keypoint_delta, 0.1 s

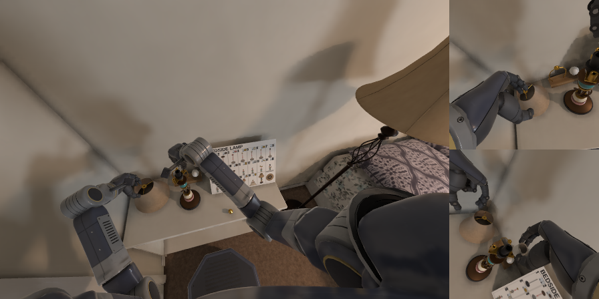R -191 535 361, -9 99 9, -73 -13 67, 23, tips 15 26 124, 23 64 125, 6 64 125, -10 43 56, -22 42 51. L -369 599 276, 19 98 8, 39 0 -92, 44, tips 15 -17 124, 24 -76 126, 6 -77 126, -10 -40 66, -21 -39 59. Base. Camera 902, 0 77 64, 100 0 0

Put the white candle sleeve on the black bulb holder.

R497498498486498510508501490t500508498i500497499m500497499r500500500l500500500 L500500500502500496498500504t499500500i500500500m500500500r500500500l500500500 B500500500
